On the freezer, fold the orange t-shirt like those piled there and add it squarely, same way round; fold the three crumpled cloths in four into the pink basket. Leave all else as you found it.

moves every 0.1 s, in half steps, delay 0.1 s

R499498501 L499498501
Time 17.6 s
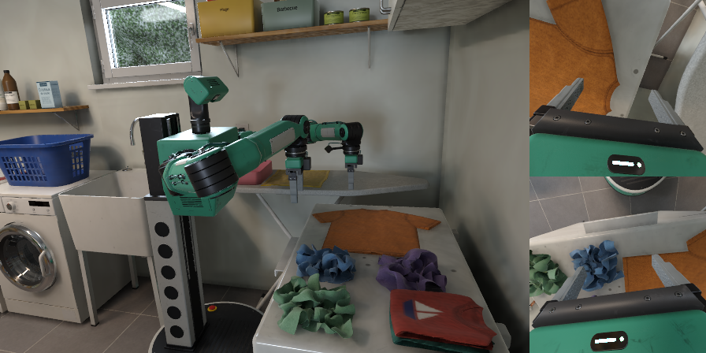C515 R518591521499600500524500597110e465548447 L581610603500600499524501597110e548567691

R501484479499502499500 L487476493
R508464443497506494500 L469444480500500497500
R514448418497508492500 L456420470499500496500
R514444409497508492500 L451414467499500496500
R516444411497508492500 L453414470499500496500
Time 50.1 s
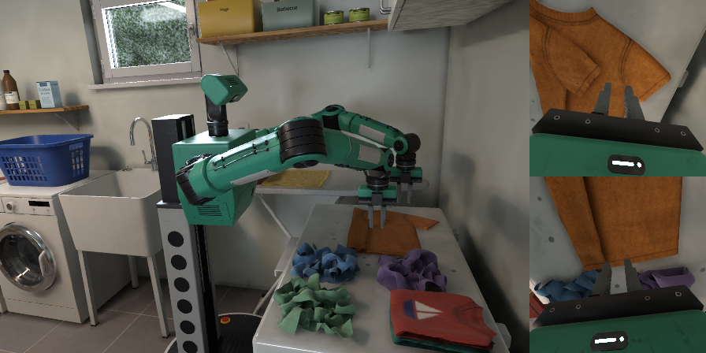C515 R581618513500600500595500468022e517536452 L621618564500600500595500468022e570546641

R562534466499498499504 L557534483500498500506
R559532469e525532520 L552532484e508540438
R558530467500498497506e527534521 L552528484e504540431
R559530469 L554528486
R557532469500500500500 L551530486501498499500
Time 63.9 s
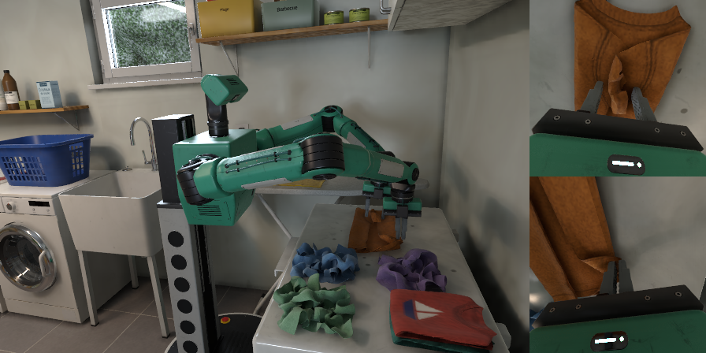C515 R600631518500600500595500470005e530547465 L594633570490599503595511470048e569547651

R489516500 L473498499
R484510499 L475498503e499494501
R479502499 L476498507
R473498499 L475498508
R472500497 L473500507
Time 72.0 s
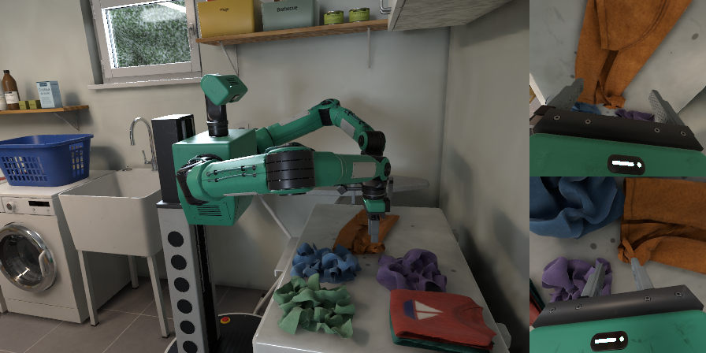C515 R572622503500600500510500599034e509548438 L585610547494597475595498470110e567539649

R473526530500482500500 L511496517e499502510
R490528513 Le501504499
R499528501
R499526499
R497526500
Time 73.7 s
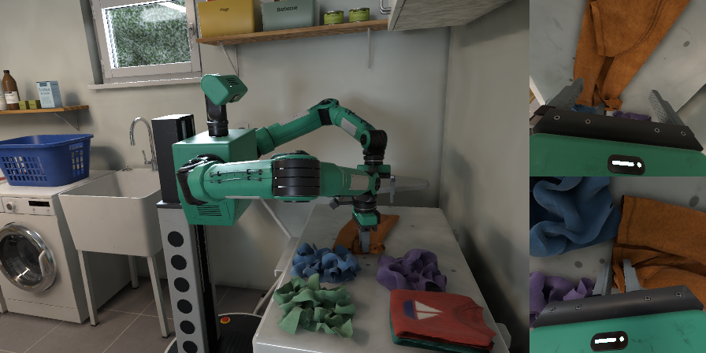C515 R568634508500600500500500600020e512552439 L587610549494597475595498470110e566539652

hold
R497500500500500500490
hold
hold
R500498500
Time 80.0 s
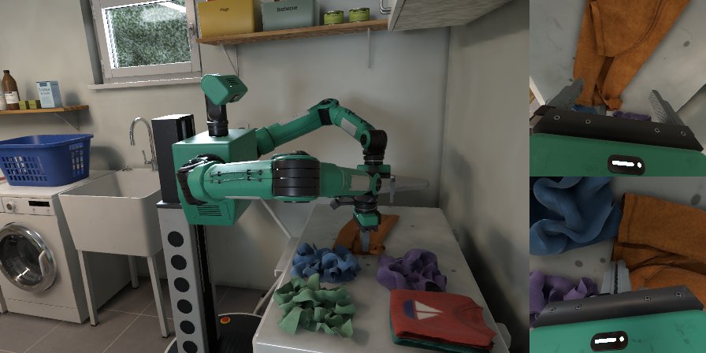C515 R568634507500600500500500600003e512553439 L587610549494597475595498470110e566539652

R507476493
R507476493
R507476493
R506478494
R508480492500508500500
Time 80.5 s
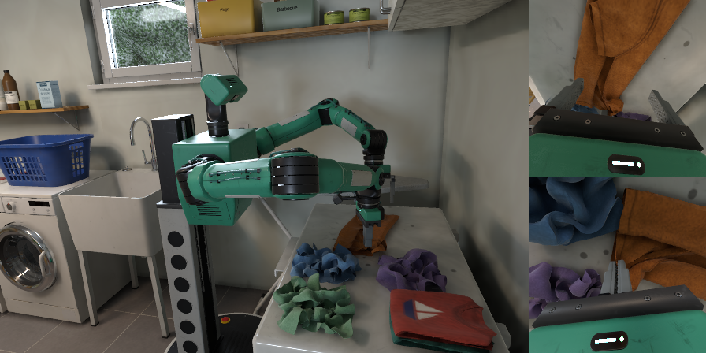C515 R570629506500600500500500600002e511551439 L587610549494597475595498470110e566539652

R513480490500518500500
R514482489499522499500
R513482490499522499500
R513482487500524500500
R511484489500522500500
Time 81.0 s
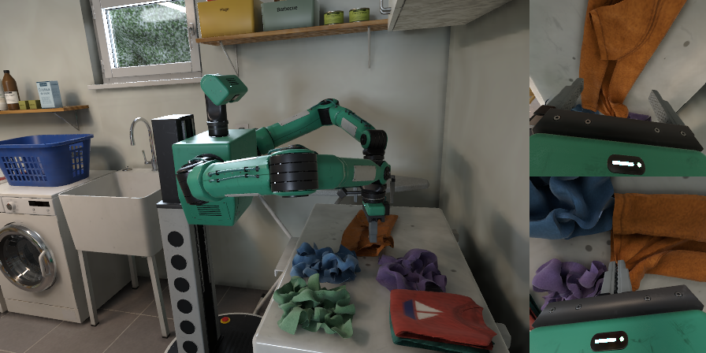C515 R574624503500600500514500599002e510549439 L587610549494597475595498470110e566539652

R507490493500514500500
hold
hold
hold
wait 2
R493508499 L496500490
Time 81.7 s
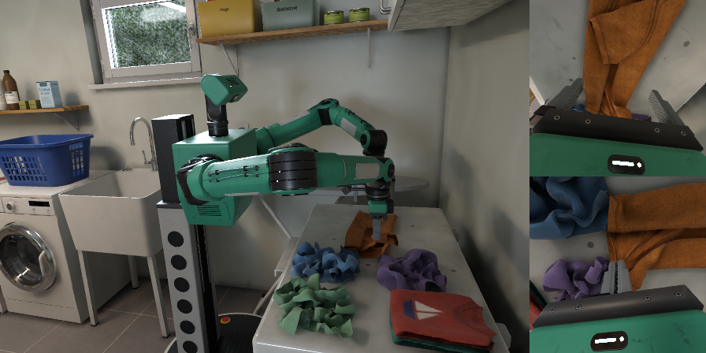C515 R576622502500600500524500597002e510548439 L587610549494597475595498470110e566539652

R487518499e499502499 L492502477
R484522499e499508496 L490504470
R484520499e499510496 L492504472
R486522500e500510497 L494502483
R487524501
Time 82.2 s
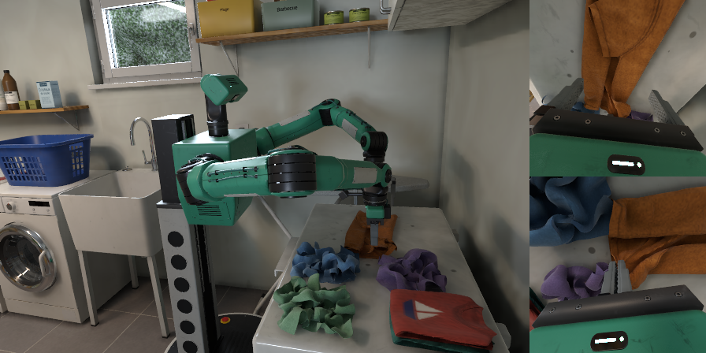C515 R573627501500600500524500597002e509549438 L586611544494597475595498470110e567539647

R489524503
R489524503500500500511
R493514501
hold
R499498501
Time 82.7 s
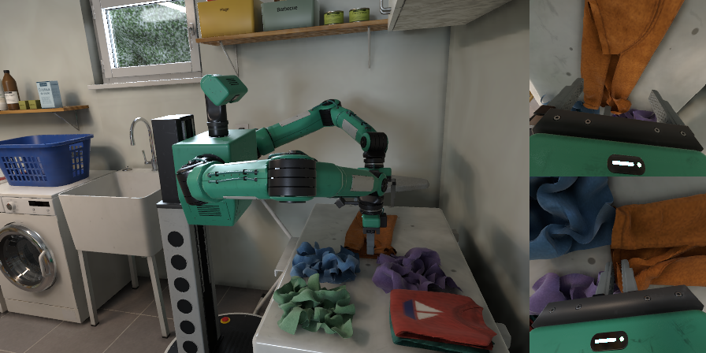C515 R571633501500600500524500597013e509552437 L586611543494597475595498470110e567540646

R499498501500500500514
hold
R499496501500500500503
R500490500
R499482499500500500503
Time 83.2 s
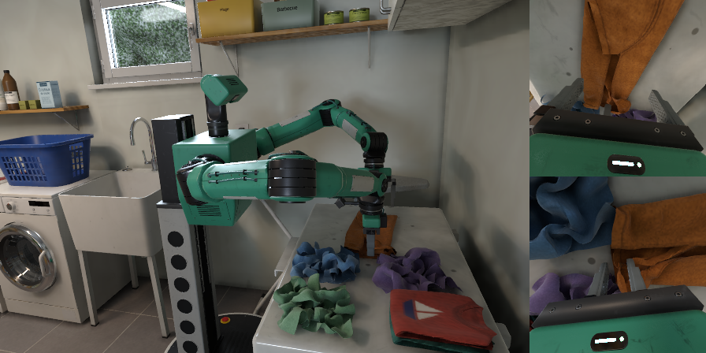C515 R571633501500600500524500597030e509552437 L586611543494597475595498470110e567540646

R500478497
R500476497500500500525
R507468493
R513460487499500499530
R514454483
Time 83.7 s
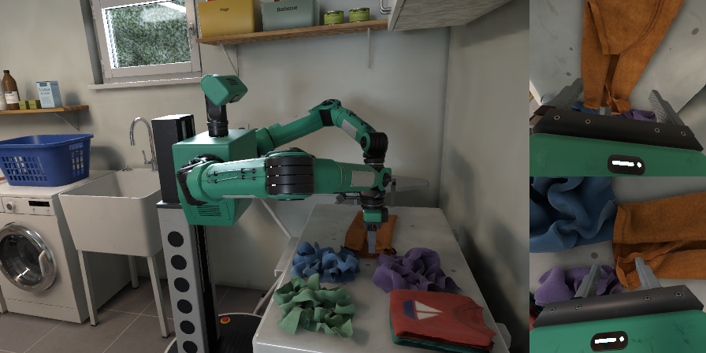C515 R572627500500600500524500597058e508550437 L586611543494597475595498470110e567540646

R514454483500500500530
R516454484
R514458486
R508472492e501488504
R503488497e501490504
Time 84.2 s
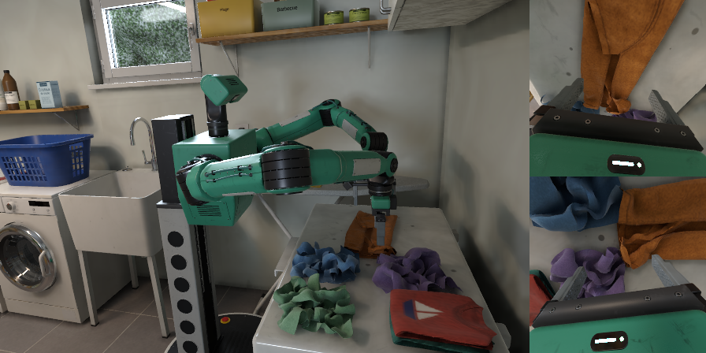C515 R576616496500600500524500597110e506546437 L586611543494597475595498470110e567540646

Re504498504
hold
L501498507500500500492
L516500544508504497500
L531504585518508496485e492494534
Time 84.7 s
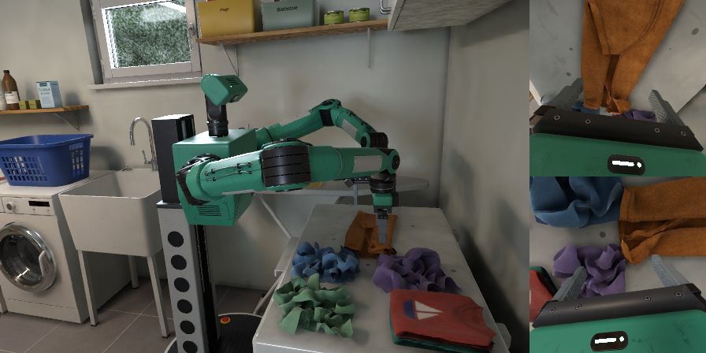C515 R577615495500600500524500597110e506545437 L586611544494597475595498470108e567540647

L540506605523510494500e489490540
L541506606523510494491e489492537
L541506606524510493500e489496537
L540506599523510492500e490498533
L524502564514506494500e496500518
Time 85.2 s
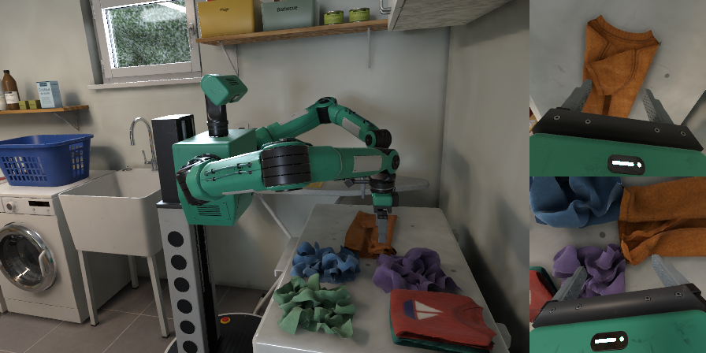C515 R577615495500600500524500597110e506545437 L596613568498600494593500462084e564538657

L507500524e500500503
hold
hold
hold
hold
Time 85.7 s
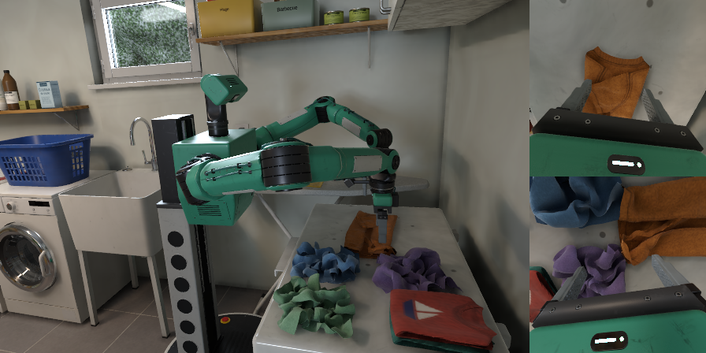C515 R577615495500600500524500597110e506545437 L600614576500600500591500460084e563537660

L497520497500500500503
L496542493500500500504
L496556493
L496556493
L494554492e513524482
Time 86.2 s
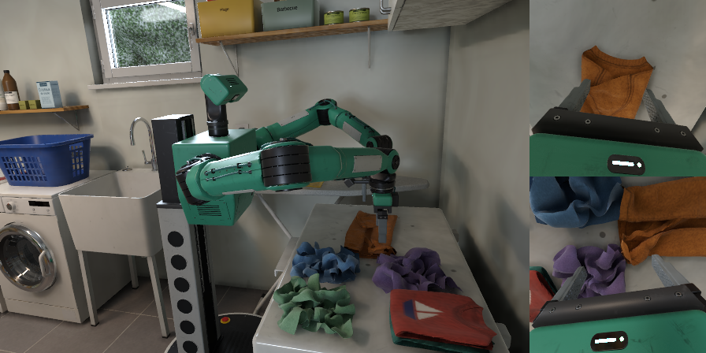C515 R577615495500600500524500597110e506545437 L599621575500600500592500460088e565541659

L496550493e511520480
L497536494
L499524499
L499514501
L497514503
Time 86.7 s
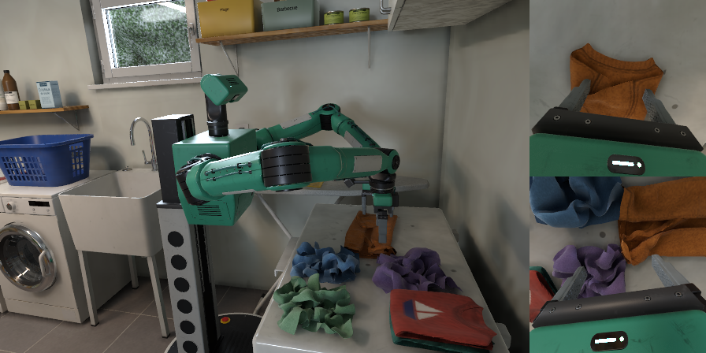C515 R577615495500600500524500597110e506545437 L599632573500600500592500460088e567545656

L499514501
L497514500
hold
L499504501
L499504501
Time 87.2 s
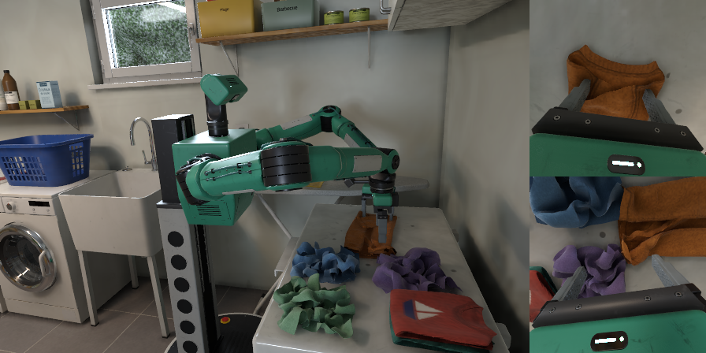C515 R576615495500600500524500597110e506545437 L599636573500600500592500460088e568547656

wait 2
R500498506 L500504511
R501498510 L500504523500498500500
R503496514 L501504530501496501500
R501496516 L503504531501496501500
R501496516 L503504531
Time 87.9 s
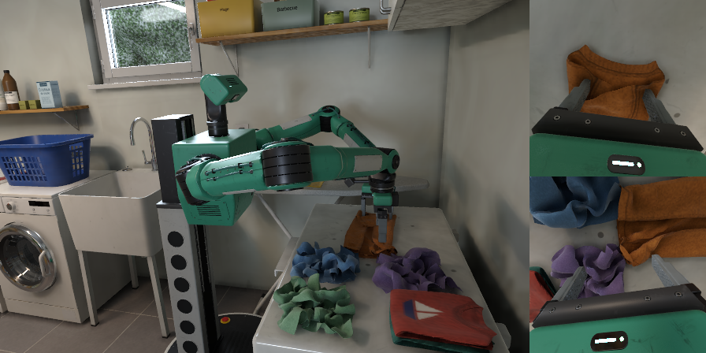C515 R577615497500600500524500597110e507545438 L599636576500600500592500461088e567547658

R500496514 L501504530500496500500e494498517
R501496513 L501504530
R501496513 L501504530501496501500
R501496513 L503504531
R501496516 L501504530503496500500
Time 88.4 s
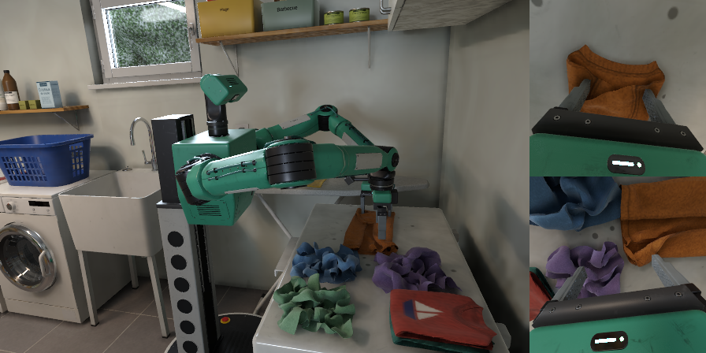C515 R578614500500600500524500597110e509544440 L601636583500600499593500464088e565547664

R501496516 L500504531
R501496513 L500502528500496500500
L500492520
L499480510
L499470501
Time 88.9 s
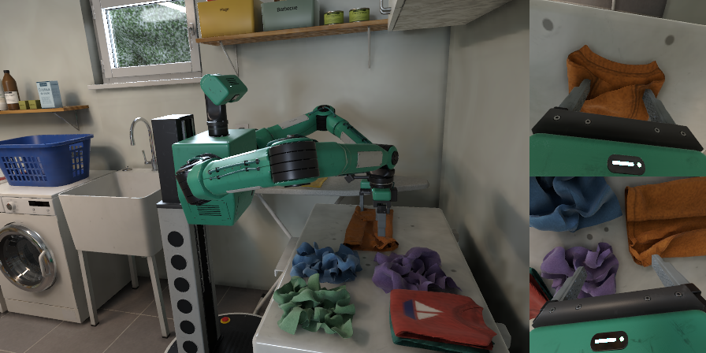C515 R578614503500600500524500597110e511544441 L601635590500600499594499466088e563547669

R497498500 L496464496501498501500e497482494
L484462482501486501500e500476483
L472462463500474500500e503474472
L465460453501468499500
L465460453501466499500
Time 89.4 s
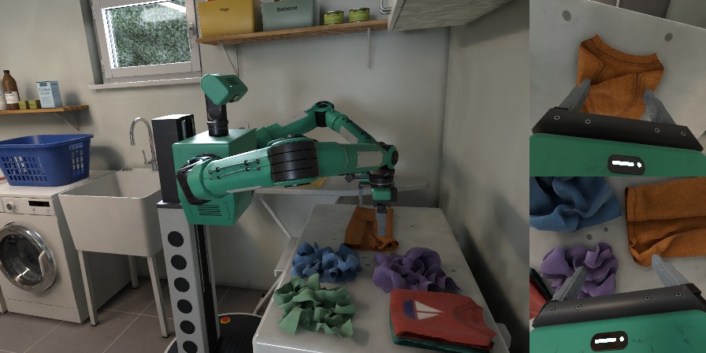C515 R578614503500600500524500597110e511544441 L599627586500600500597500475088e562542667

L465458453500464500500
L465460456500464500500
L465460456500466500500e499468465
L465460453500466500500e497466463
L465460453500466500500e497468460
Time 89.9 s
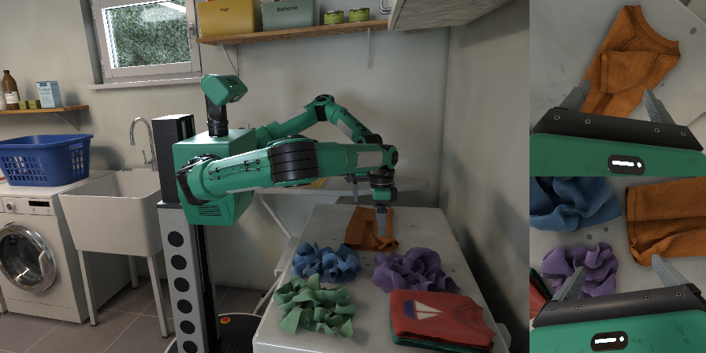C515 R579614503500600500524500597110e511544441 L590617574500600500600500507088e562534659

L466464458500468500500e497474463
L479476473500480500500
L492490492
hold
hold
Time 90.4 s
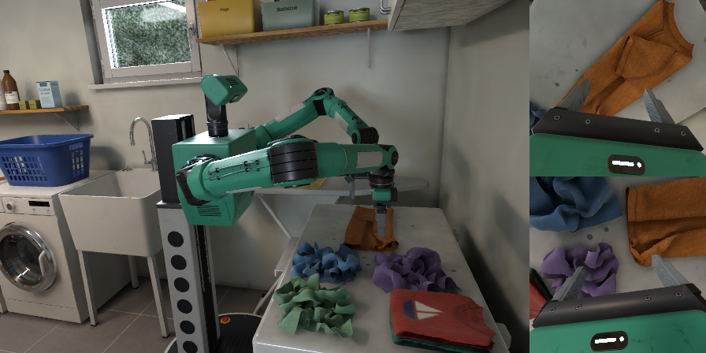C515 R578614503500600500524500597110e511544441 L584610566500600501596500528088e561528652

hold
R497498508501514493493 L499504496494508500500
R497500517503530489486 L501512493492516500500
R496502521503536486500e497492500 L503516492492520500500
R497502523503536486492e497486503 L503516492492520500500
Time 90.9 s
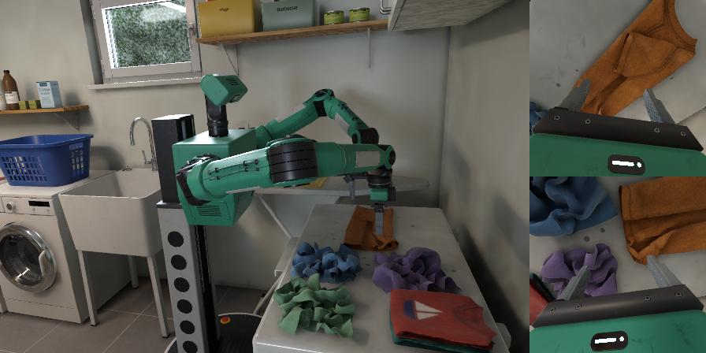C515 R578614504504600501534498594096e510544441 L584611565500600497597501523088e562530654

R496500521503536486500 L504514490492520500500
R496500521503536486493 L503514492492520500503
R496500521504536487500 L503514492492518500500
R497502520506538486493 L503514492492518500500
R496500518503538486500 L504516490492520500500
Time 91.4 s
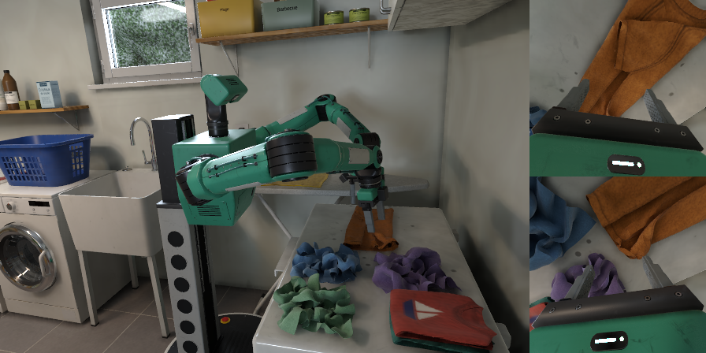C515 R578615510516599499562490578081e510541442 L585615563498600490600502505091e564535655

R496500518503536486492 L504514490492520500500e508520497
R496500518503536486500 L503516492492520500500
R494502520503536486493 L501514490492520500500
R494500520503536486500 L500514492492520500503
R496500518503536486493 L503514492492518500500
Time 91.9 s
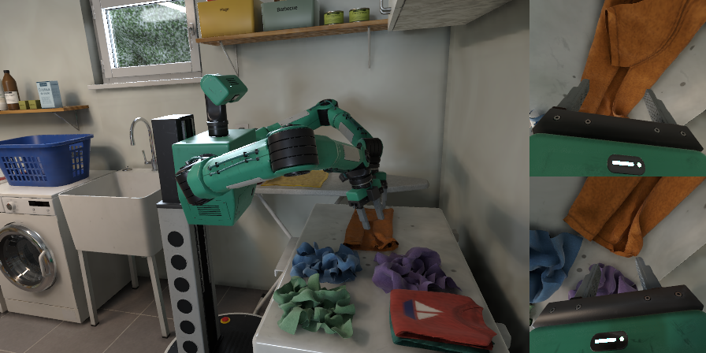C515 R577615514528596494582479553059e511538444 L587620560496599484599502486091e566541656

R496500518504536487500e514488523 L503514492492518500500
R496502518504536487492 L503514492492520500500
R494500517503536486500 L503514492492520500500
R494500517504536484497 L501514490493518499500
R497506511507534482500 L500512494496510499500
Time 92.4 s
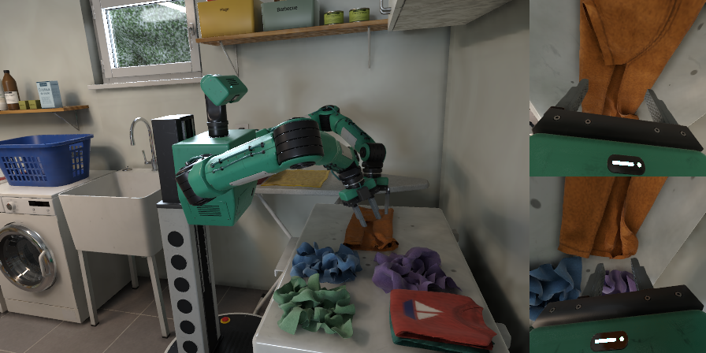C515 R577616519537592486591467524044e515535450 L588624557492597477595501469094e567547657

R501514507510532482496 L499510499
R503518503511532480500 L497510500e503504494
R504516501513532479497 L497510500500500500500e503504494
R504516501511530477500 L497510500e503506494
R504516501511530477496 L499510499e503508494
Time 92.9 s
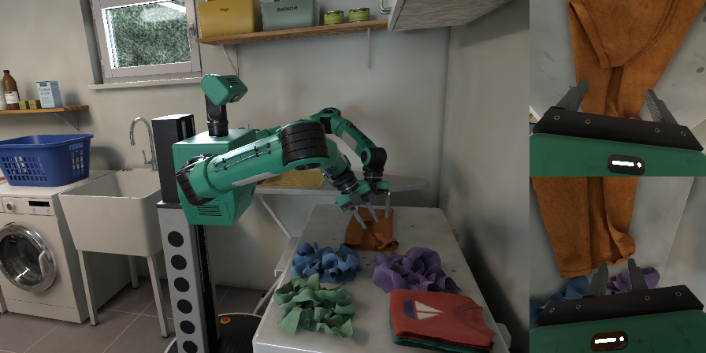C515 R578619521547586481587451493034e518538452 L588627557491597476594500465094e568549657

R503516503511530477500 L499510499
R501516501511530480500 L499510501
R501508501507518487500
R500502500
hold
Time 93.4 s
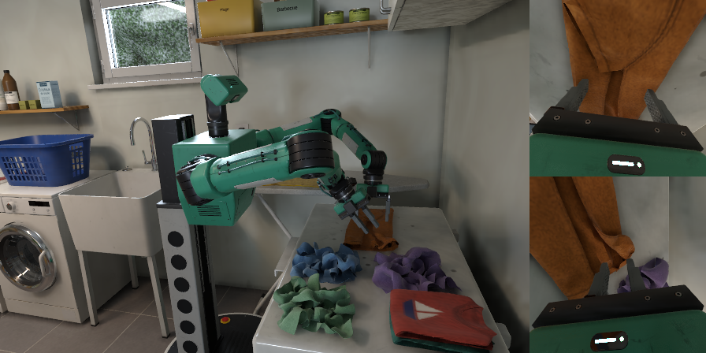C515 R579624521556579476572439468030e521543454 L588630557491597476594500465094e568551657

R497498500500500500500
R499500499500500500505 L497500500
R507504499497500494500 L497506500
R514508497494500489505e511504514 L497512500
R517512497493500484500 L499514499
